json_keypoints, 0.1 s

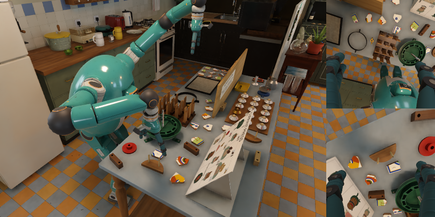R 403 -343 174, 3 4 -100, -84 54 0, 126, tips 0 -75 146, 12 74 147, -12 74 147. L 486 168 454, 0 0 -100, 0 -100 0, 126, tips 0 75 145, 12 -74 147, -12 -74 147. Base. Camera 611 -955 803, -21 80 -57, 96 27 1
{"right": {"points": [399.4, -348.4, 293.5, 464.0, -383.2, 173.7, 341.4, -303.7, 173.7], "thumb": [0.0, -74.9, 145.6], "index": [11.5, 73.6, 146.7], "middle": [-11.5, 73.6, 146.7]}, "left": {"points": [485.3, 167.8, 574.1, 485.5, 94.8, 454.1, 485.5, 240.9, 454.2], "thumb": [0.0, 75.1, 145.4], "index": [11.5, -74.1, 146.5], "middle": [-11.5, -74.1, 146.5]}, "base": [0.0, 0.0, 0.000]}

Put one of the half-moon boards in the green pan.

{"right": {"points": [400.9, -335.2, 282.6, 467.3, -365.6, 162.6, 337.7, -298.2, 162.7]}, "left": {"points": [485.3, 167.9, 574.1, 485.5, 94.8, 454.1, 485.5, 240.9, 454.1]}}
